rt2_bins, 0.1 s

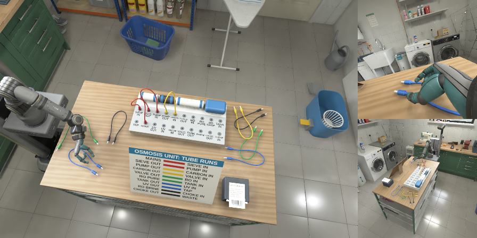R 518 -230 42, 78 -38 -50, -43 -90 1, 18, tips 12 18 104, 13 61 105, 5 36 62. Base. Camera 1011 -502 1191, -5 45 -89, 99 14 2

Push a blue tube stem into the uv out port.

0 136 123 124 128 128 128 199 128 128 128 128 128 128 128 128 128 128 128 128
